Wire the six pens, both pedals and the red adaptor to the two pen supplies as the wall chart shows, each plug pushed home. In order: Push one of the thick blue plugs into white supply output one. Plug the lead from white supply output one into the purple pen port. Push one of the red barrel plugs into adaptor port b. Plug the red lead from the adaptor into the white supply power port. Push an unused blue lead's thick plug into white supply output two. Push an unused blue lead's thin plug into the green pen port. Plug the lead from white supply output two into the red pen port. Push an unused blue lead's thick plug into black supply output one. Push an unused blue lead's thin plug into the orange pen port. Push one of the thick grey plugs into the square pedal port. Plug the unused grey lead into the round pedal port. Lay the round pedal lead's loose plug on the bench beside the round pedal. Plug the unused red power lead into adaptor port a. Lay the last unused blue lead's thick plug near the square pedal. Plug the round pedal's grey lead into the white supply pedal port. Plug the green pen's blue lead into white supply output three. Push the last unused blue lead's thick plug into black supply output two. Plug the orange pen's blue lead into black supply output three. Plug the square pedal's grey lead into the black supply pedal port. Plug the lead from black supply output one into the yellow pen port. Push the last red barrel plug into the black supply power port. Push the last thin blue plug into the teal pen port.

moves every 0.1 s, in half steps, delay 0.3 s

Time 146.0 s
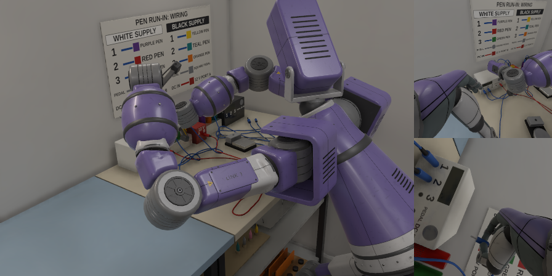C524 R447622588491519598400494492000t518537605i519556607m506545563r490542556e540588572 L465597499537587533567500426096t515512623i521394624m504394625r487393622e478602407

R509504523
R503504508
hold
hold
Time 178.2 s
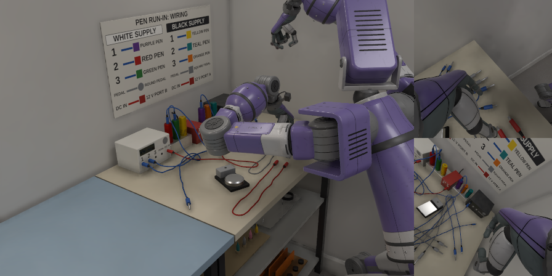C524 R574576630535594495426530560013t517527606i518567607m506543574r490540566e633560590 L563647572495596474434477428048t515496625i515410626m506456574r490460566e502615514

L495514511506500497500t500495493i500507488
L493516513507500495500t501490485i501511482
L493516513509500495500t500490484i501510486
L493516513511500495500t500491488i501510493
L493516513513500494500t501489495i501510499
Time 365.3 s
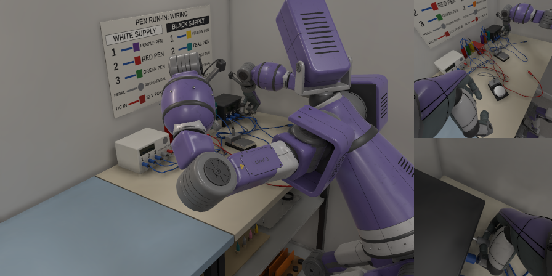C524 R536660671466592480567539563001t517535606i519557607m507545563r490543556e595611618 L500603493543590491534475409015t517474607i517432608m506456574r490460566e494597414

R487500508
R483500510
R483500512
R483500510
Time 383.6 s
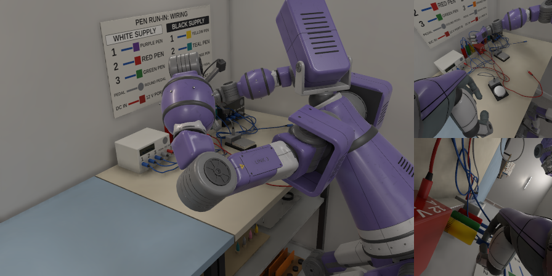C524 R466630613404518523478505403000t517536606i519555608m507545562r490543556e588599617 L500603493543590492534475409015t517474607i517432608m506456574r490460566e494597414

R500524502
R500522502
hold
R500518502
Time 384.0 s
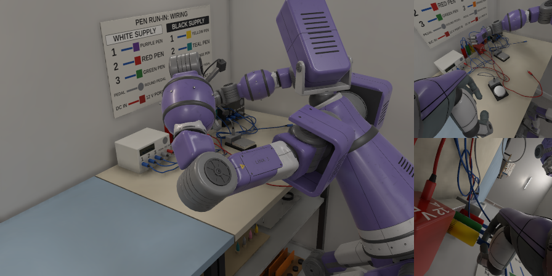C524 R467632613404518522478505403000t516536606i519555608m507545562r490543556e587601617 L500603493543590492534476409015t517474607i517432608m506456574r490460566e494597414

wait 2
R500508500t504519489i504482487m500500501
R500500498t503509496i502493494m500499505r500498504
Rt502497501i500506499m500499509r500499505
R500500500t501492501i499511500m499501508r500497507
R502500498t500491501i498511500m499500506r500498507
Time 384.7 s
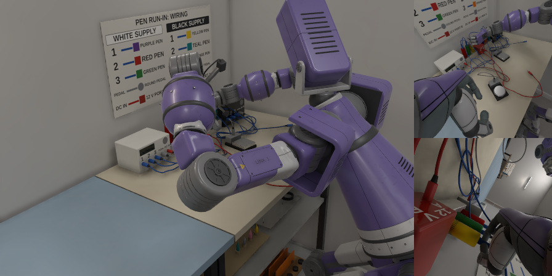C524 R467632613404518523478505403000t516536606i519555608m507545563r490543556e588600617 L500603493543590492534475409015t517474607i517432608m506456574r490460566e494597414

R504498498t500492501m500500504r500499505
R510502499t500498500i499502500m500500502
R518502498i500499500m500500501
R526486497
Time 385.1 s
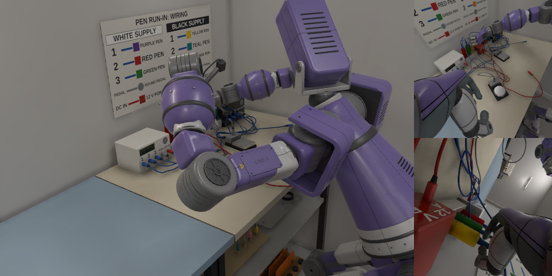C524 R467632612404518523478505403011t517529607i518566608m506544572r490540565e588600617 L499603493543590491534475409015t517474607i517432608m506456574r490460566e494597414

R532462494
R537438488
R542424483
R559424469
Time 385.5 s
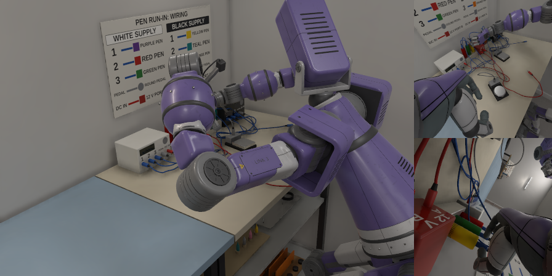C524 R471630612404518523478505403012t517528607i518566608m506544574r490540566e594598618 L499603493543590491534475409015t517474607i517432608m506456574r490460566e494597414

R575442453
R586462440
R589480433
R587492431
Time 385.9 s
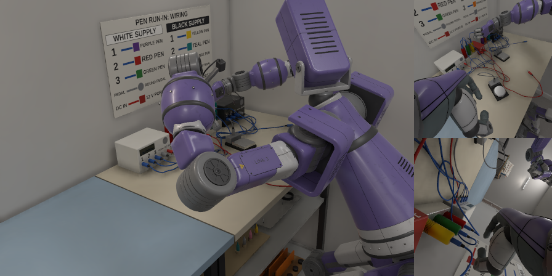C524 R482616607404518523478505403012t517528607i518566608m506544574r490540566e607588618 L499603493543590492534475409015t517474607i517432608m506456574r490460566e494597414

R581498434
R553500456
R520500484
hold
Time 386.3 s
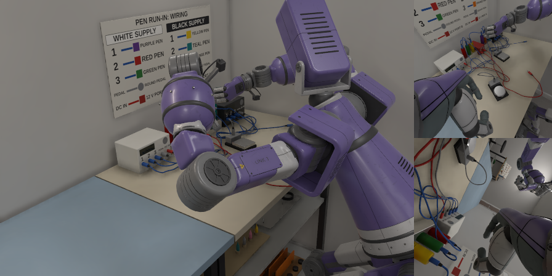C524 R500611593404518523477505403012t517528607i518566608m506544574r490540566e624587617 L500603493543590492534475409015t517474607i517432608m506456574r490460566e494597414

hold
R500500500
hold
B496502500
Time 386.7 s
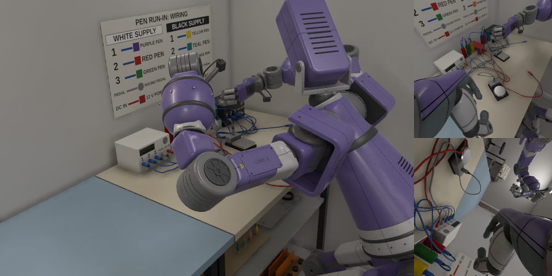C524 R505611590404518523478505403012t517528607i518566608m506544574r490540566e627587616 L499603493543590492534475409015t517474607i517432608m506456574r490460566e494597414

B485506499
B470512498
B458517496
B451520496
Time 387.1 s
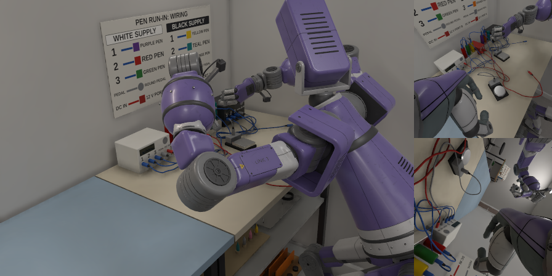C524 R505612588404519523478504403012t517528607i518566608m506544574r490540566e628587614 L500603492543590491534475409015t517474607i517432608m506456574r490460566e495597412

B454519496
B463516497
B478509498
hold
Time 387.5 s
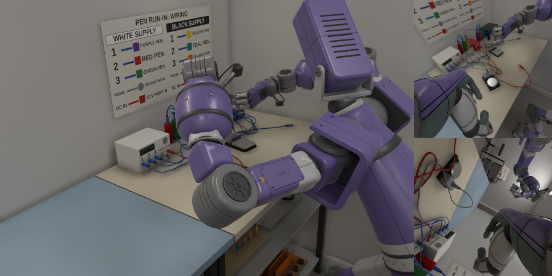C524 R517611571405518524477505403012t517528607i518566608m506544574r490540566e640587597 L511603474542590491533476409015t517474607i517432608m506456574r490460566e505597396

hold
hold
hold
hold
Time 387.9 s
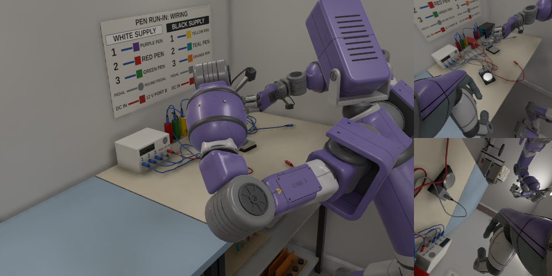C524 R521611567405518524476505403012t517528607i518566608m506544574r490540566e643587591 L514603470542590491532476409015t517474607i517432608m506456574r490460566e507597391

hold
hold
hold
hold
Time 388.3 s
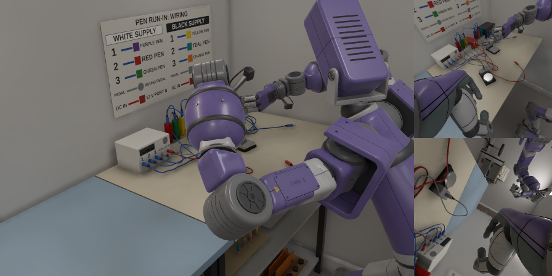C524 R521611567405518524476505403012t517528607i518566608m506544574r490540566e643587592 L514603470542590491532475409015t517474607i517432608m506456574r490460566e507597391

R516522498497484488500
R532544498495466476500e500494498
R540544497497456470500e492498501
R540540495498454466500e480500504
R536530494502452468500e464496506
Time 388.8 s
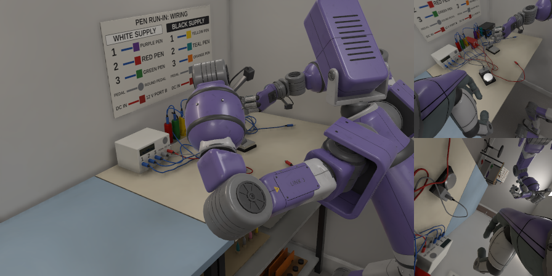C524 R523614566404523517484505401012t517528607i518566608m506544574r490540566e643586591 L514603470543590491532475409015t517474607i517432608m506456574r490460566e507597391

R534526494504452467500e459502509
R532524494506452467500e447500508
R530524495510452467500e438500507
R525524493513452470500e436502505
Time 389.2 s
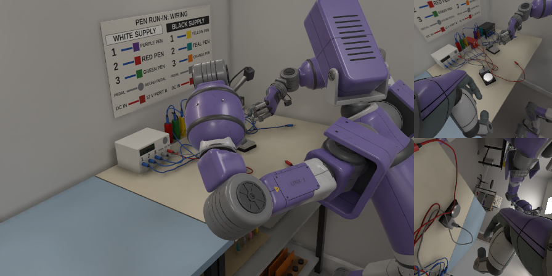C524 R531622564411544486518505402012t517528607i518566608m506544574r490540566e638586592 L514603470542590491532475409015t517474607i517432608m506456574r490460566e507596391

R525522491515450470500e430500502
R523522491517452472500e427490496
R523522491521452473500e428480490
R523522489523452475500e432476486
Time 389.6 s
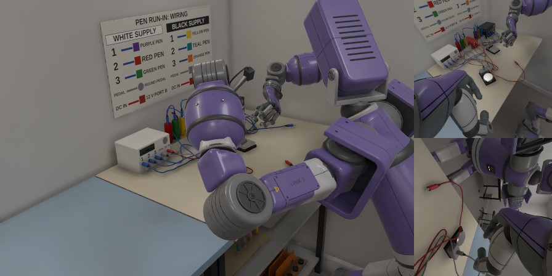C524 R538628561432563462551504414012t517528607i518566608m506544574r490540566e625586593 L514603470542590491532475409015t517474607i517432608m506456574r490460566e507597391

R525522489523452477500e434478484
R525524489526450479500
R525524487528450483500
R524522485529452487500
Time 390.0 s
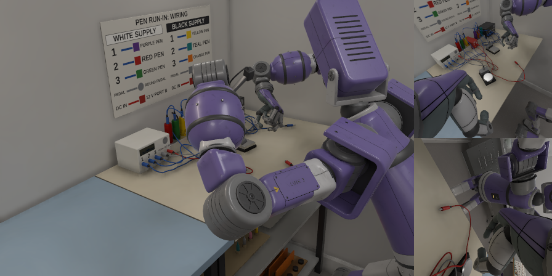C524 R544633559460579454578503437012t517528607i518566608m506544574r490540566e612582591 L514603470542590491532475409015t517474607i517432608m506456574r490460566e507597391

R526522485529454489500
R528524485531452490500
R530524484531452492500e467476478
R530524482532454494500e473472477
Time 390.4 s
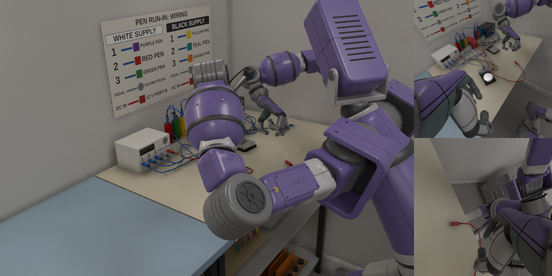C524 R550638557485591461595503469012t517528607i518566608m506544574r490540566e602578587 L514603470542590491532475409015t517474607i517432608m506456574r490460566e507597391

R532528482532452498500e475476479
R536530482530452502500e480478480
R540532481530454502500e482484484
R544536481529456505500e483504494
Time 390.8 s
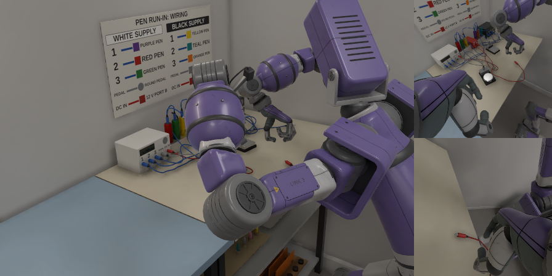C524 R557644554499598480600501503012t517528607i518566608m506544574r490540566e596573582 L514603470543590491532475409015t517474607i517432608m506456574r490460566e507597391

R542540483525460507500e484516500
R535542488515474506500
R522534495
R510520501
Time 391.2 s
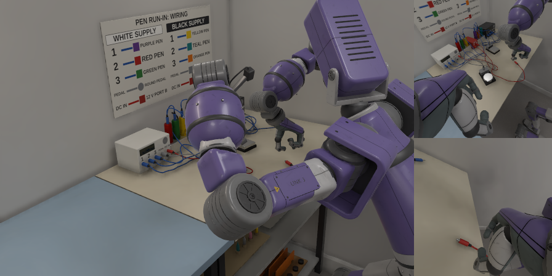C524 R566651551499600502593500536012t517528607i518566608m506544574r490540566e593573581 L514603470543590491532475409015t517474607i517432608m506456574r490460566e507597391

hold
R500502500
hold
hold
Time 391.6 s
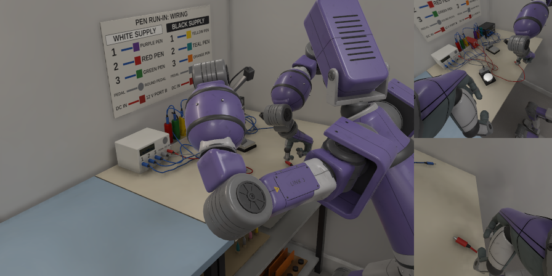C524 R570657550497600506590501543012t517528607i518566608m506544574r490540566e592575581 L514603470543590491532475409015t517474607i517432608m506456574r490460566e507597391

hold
R492514517
R484528534502500500500
R484534534
R487532524
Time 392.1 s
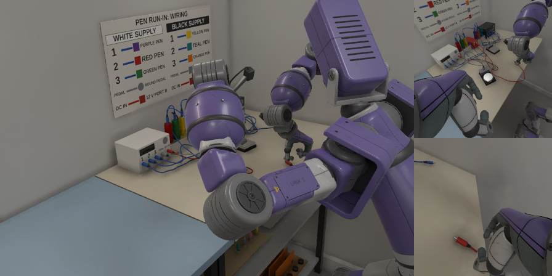C524 R569658552497600506590500543012t517528607i518566608m506544574r490540566e592576582 L514603470542590491532476409015t517474607i517432608m506456574r490460566e507597391

R493526513
R497522506
R498518504
R498514502
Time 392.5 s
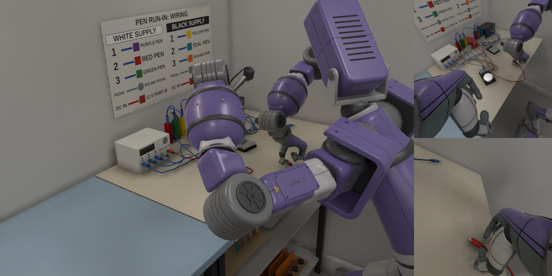C524 R566665557497600506590500543012t517528607i518566608m506544574r490540566e591581583 L514603470542590491532475409015t517474607i517432608m506456574r490460566e507597391

hold
hold
hold
Rt500505501i500496501
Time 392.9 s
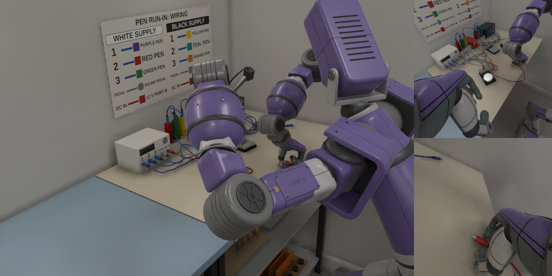C524 R566667558497600507590500543012t517528606i518566607m506544574r490540566e590582583 L514603470542590491532475409015t517474607i517432608m506456574r490460566e507597391

hold
R500502500t500504500i500496500
Rt500502500i500495500
R500500500t500502500
Ri500495500
R500502500t500503500i500495500
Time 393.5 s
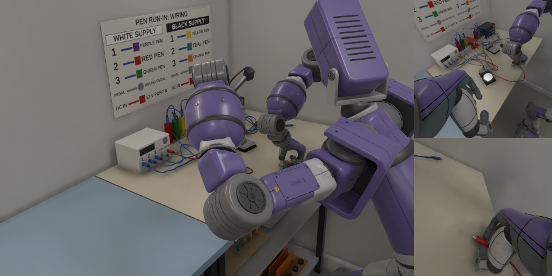C524 R566667558497600507590500543006t517532606i518562608m506544574r490540566e590582583 L514603470543590491532475409015t517474607i517432608m506456574r490460566e507597391

Rt500501500i500499500
Rt501507496i501493496m500500499r500500499
R500500500t502514491i503486491m500500497r500500497
R500500500t503520487i504481487
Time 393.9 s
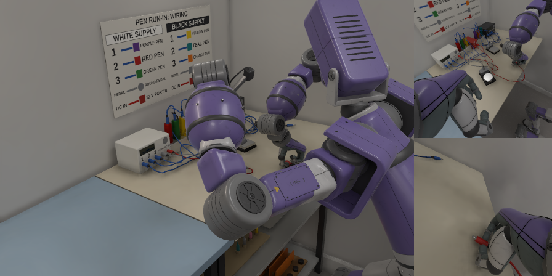C524 R566667558497600507590500543002t517534607i518557608m506544574r490540566e590582583 L514603470542590491532475409015t517474607i517432608m506456574r490460566e507597391

Rt503518489m500500497r500500497
R500502500t503519489i504481487m500500497r500500497
Rm500500497
Rm500500497r500500497
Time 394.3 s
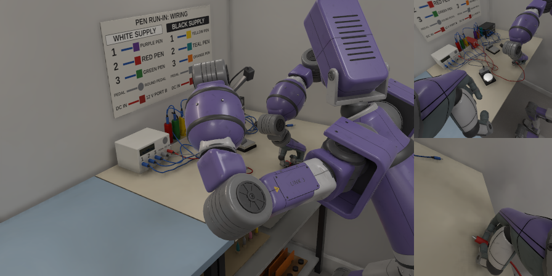C524 R566667558497600507590500543000t518536605i519556607m506544571r490540563e591582583 L514603470543590491532475409015t517474607i517432608m506456574r490460566e507597391

Rm500500497
Rm500500497r500501497
hold
Rm500501497r500501498
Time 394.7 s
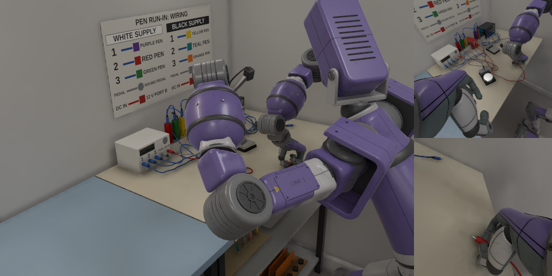C524 R566667558497600507590500543000t518537605i519556607m506544567r490540560e590582583 L514603470542590491532475409015t517474607i517432608m506456574r490460566e507597391

hold
hold
R500490500r500501499
R500476500
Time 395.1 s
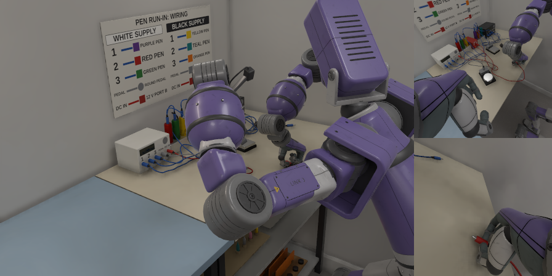C524 R566667558497600507590500543000t518537605i519556607m506545564r490542557e590582583 L514603470543590491532475409015t517474607i517432608m506456574r490460566e507597391

R500460500
R501450506498498500500
R500448538496494504500
R501454574495490509500
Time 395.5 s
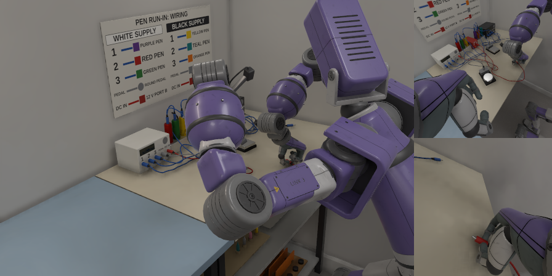C524 R566664558497600507590500543000t518537605i519556607m506545563r490543556e592580583 L514603470543590491532475409015t517474607i517432608m506456574r490460566e507597391

R502464600495488511500e594490527
R501474609493484513500e598512529
R501482615493482513500e596534529
R502488619491482513500e589536522
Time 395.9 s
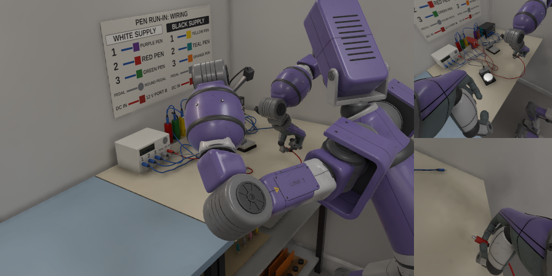C524 R566654568492600503588505547000t518537605i519556607m506545563r490543556e607576588 L514603470543590491532476409015t517474607i517432608m506456574r490460566e507597391

R500492621492480515500e578538515
R498494619492480515500e568542512
R498496617492480515500e547532507
R496498619491482513500
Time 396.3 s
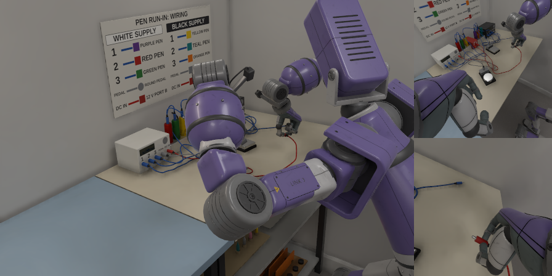C524 R566650591484599495580516557000t518537605i519556607m506545563r490543556e625583592 L514603470543590491532475409015t517474607i517432608m506456574r490460566e507597391

R496500619491482513500
R495502615491482511500
R496500603493486511500
R494502587495490509500
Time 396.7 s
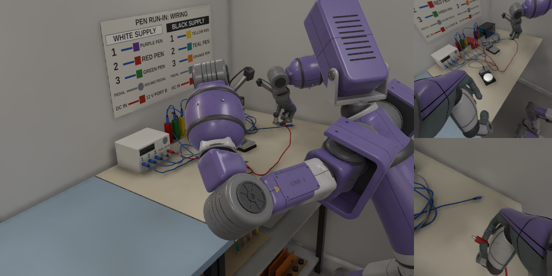C524 R565649615476596485570528566000t518537605i519556607m506545563r490543556e632589594 L514603470542590491532475409015t517474607i517432608m506456574r490460566e507597391

R494502569497492506500
R496502551498494504500t503518490i505480486r500501500
R497500527
hold
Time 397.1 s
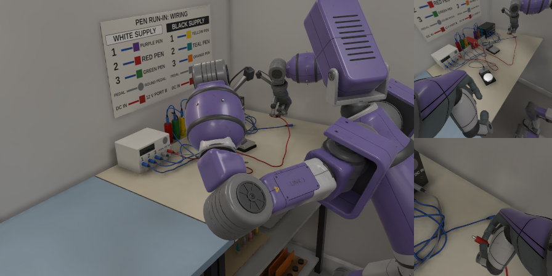C524 R564649635471593476561537570000t518537605i519556607m506545563r490543556e629591594 L514603470542590491532476409015t517474607i517432608m506456574r490460566e507597391

hold
hold
hold
B503498500
